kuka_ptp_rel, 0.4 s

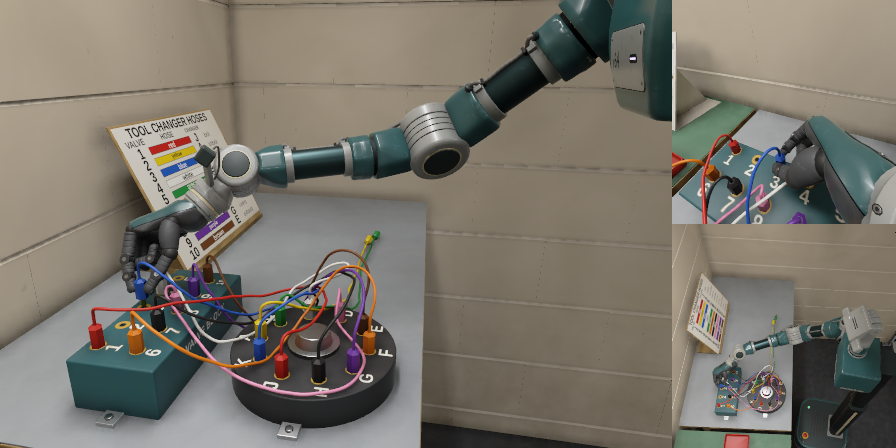R joints 47 9 -47 52 69 -38 10, 682 92 106, -11 61 -79, 97 25 6, 2, tips 16 34 125, 16 58 126, 6 45 63, -10 43 55, -22 42 51. Torso joints 869. Base. Camera 223 578 404, 31 -90 -32, -95 -32 1

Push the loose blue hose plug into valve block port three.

PTP_REL {A1 0.13, A2 0.28, A3 -0.02, A4 0.71, A5 -0.40, A6 -0.37, A7 0.79}
GRIP(0.0)
SET_thumb({thumb_x -2.7, thumb_y -14.9, thumb_z 7.1})
SET_index({index_x -4.1, index_y 13.8, index_z 8.8})
